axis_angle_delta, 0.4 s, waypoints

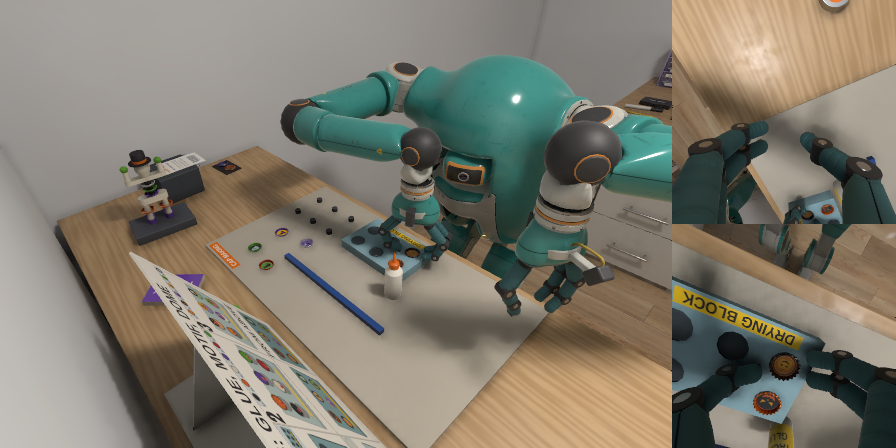R 379 64 25, -1 0 -100, -43 90 1, 42, tips 0 -30 129, 12 29 130, -12 29 130. L 428 319 118, -1 0 -100, 90 -44 -1, 34, tips 0 26 146, 12 -25 146, -12 -25 147. Base. Camera 880 442 557, -51 -63 -59, -75 66 -5

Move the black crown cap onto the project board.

right position: 0.0 0.0 -0.1; rotation: -0.10 0.01 0.99 0.5; gripper: 1.6; thumb: 0.0 1.4 0.0; index: 0.0 -1.3 0.0; middle: 0.0 -1.3 0.0
left position: 0.0 0.0 0.0; gripper: 3.4; thumb: 0.0 0.1 0.0; index: 0.0 0.0 0.0; middle: 0.0 0.0 0.0
base: 0.0 0.0 0.0
